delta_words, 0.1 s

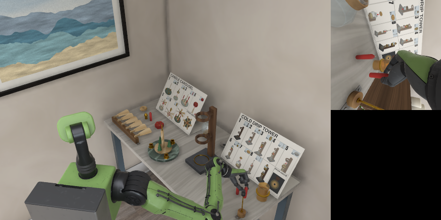R 347 1207 1076, 47 74 -47, 71 -1 70, 4, tips 15 33 124, 15 61 125, 6 45 63, -10 43 56. Base. Camera 2052, -2 55 83, 100 4 0

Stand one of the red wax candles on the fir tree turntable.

R left 37 up 30 away 3 tipnear 1 ccw 2 close 4t501508498i501493497m500500500r500499500 B500500500
